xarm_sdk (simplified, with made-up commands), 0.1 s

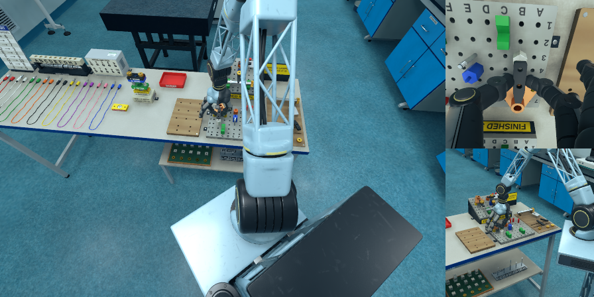R 611 -219 85, 3 0 -100, 64 77 2, 14, tips 0 -20 175, 30 95 176, 0 17 178, -30 95 177. Camera -3 165 876, 44 -29 -85, -55 -83 0
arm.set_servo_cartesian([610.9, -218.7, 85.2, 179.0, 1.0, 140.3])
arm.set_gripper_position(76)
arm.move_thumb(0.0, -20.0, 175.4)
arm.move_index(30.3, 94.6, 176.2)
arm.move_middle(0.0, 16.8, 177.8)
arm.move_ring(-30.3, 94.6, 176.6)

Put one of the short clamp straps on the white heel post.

arm.set_servo_cartesian([611.0, -218.1, 79.8, 179.3, 1.3, 140.3])
arm.set_gripper_position(0)
arm.move_thumb(0.0, -2.3, 167.8)
arm.move_index(30.3, 94.1, 176.4)
arm.move_middle(0.0, -11.2, 164.1)
arm.move_ring(-30.3, 94.4, 176.6)
